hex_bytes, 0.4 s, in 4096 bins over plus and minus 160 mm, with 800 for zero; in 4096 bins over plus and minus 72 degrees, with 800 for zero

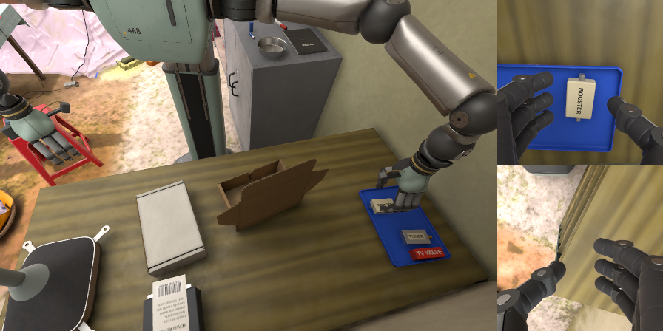R -535 533 403, 11 99 -7, 71 -13 -69, 30, tips 0 -24 145, 23 23 146, 0 23 146, -23 23 146. L 419 579 295, -5 100 -4, -8 3 100, 56, tips 0 38 145, 23 -35 146, 0 -36 146, -23 -35 146. Base. Camera 674, 2 82 57, 100 -2 0

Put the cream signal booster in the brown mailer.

80D7F97F8800800800C408008008008008008008008008008008008007D67D68047E67D77EC8E0800800800800800800800800800800800800800800800
